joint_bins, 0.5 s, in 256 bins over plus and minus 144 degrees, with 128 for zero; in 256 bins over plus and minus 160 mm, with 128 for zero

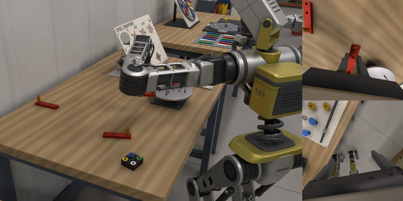R joints 113 51 -96 116 -72 94 -115, 378 -189 162, 0 0 -100, 0 -100 0, 110. L joints 81 99 -72 129 -84 96 -83, 280 393 102, 0 1 -100, 92 -40 -1, 24. Torso joints 336. Base. Camera -810 827 662, 81 -36 -45, -38 -92 5

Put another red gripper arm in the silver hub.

128 128 128 128 128 128 128 255 129 105 132 135 130 133 147 0 128 128 128 128
